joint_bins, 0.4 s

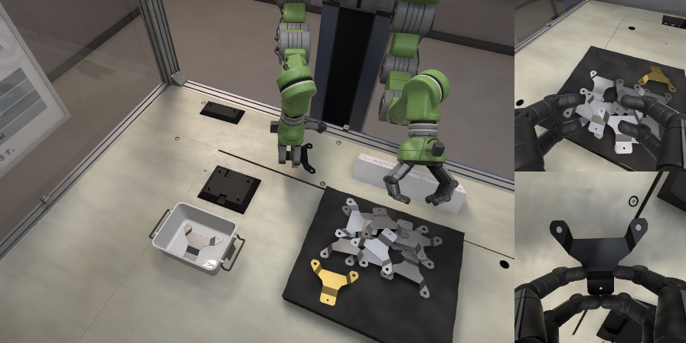R joints -23 57 44 14 113 153 112, 634 21 58, 2 -4 -100, 90 43 0, 28, tips 18 -22 130, 18 22 131, -18 6 125, -18 -7 125. L joints 12 29 45 71 134 117 -124, 707 368 148, 71 28 -64, 37 -93 0, 46, tips 18 31 131, 18 -31 131, -18 -31 131, -18 31 131. Torso joints 505. Camera 1228 249 824, -53 -29 -80, -45 89 -3

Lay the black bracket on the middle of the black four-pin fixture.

138 139 111 137 151 104 91 26 128 125 130 128 132 130 128 132 131 128 123 131 128 128 128 128 128 128 128 93 128 128 128 128 128 128 128 128 128 128 128 128 128
